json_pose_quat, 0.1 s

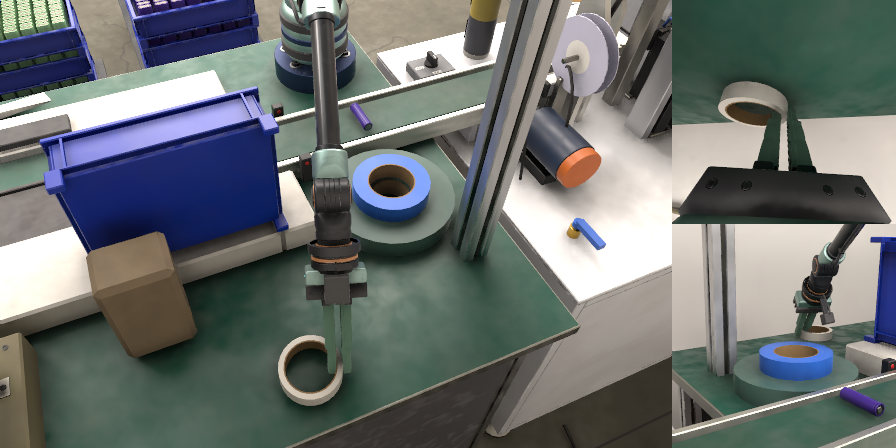R 676 -231 23, 61 -21 -77, 33 94 0, 8. Camera 1006 -376 753, -59 25 -77, 39 92 0
{"arm": {"position": [0.676, -0.231, 0.023], "rotation": [0.336, 0.156, 0.927, -0.055], "gripper": 0.008}}

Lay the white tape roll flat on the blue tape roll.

{"arm": {"position": [0.653, -0.209, 0.041], "rotation": [0.336, 0.146, 0.929, -0.051], "gripper": 0.000}}
